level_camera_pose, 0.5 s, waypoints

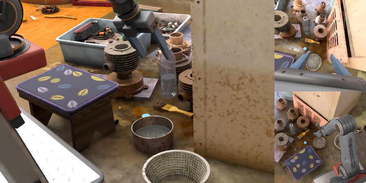R 10 579 1344, 37 88 30, 80 -14 -58, 88. Camera 898, -4 47 88, 100 8 0
R503645586537588530580486442088

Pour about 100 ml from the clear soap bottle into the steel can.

R502657615543574551581492443088
